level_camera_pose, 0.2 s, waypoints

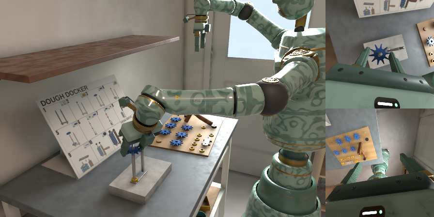R 188 191 1360, 0 100 0, 36 0 93, 110. L -94 398 699, -32 85 41, 79 0 62, 55. Base. Camera 552, 0 36 93, 100 1 0
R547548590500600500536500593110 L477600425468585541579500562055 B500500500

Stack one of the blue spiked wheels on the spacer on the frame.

L477607425468585541579500561045
